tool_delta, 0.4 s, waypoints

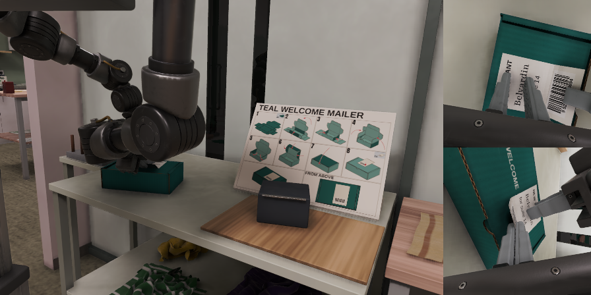R -230 266 941, 15 57 81, 10 -82 56, 0. L -217 270 1016, 37 93 -1, -17 6 -98, 20. Base. Camera 350, 1 22 98, 100 -3 0

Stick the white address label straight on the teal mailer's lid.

R500500500500500500513 L499501503500500500499 B500500500
